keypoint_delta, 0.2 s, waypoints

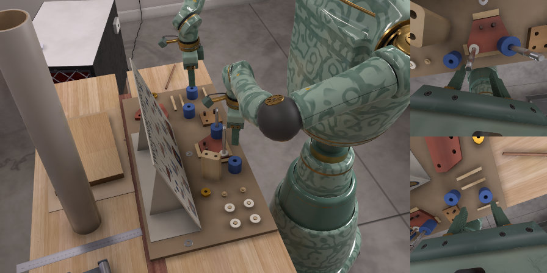R -73 845 1157, 1 100 1, -8 0 100, 52. L 65 868 898, -1 100 0, 14 0 99, 52. Base. Camera 959, -2 70 72, 100 3 0

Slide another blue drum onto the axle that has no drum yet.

R500500500500500500500500500 L495504457505501498501500498 B500500500
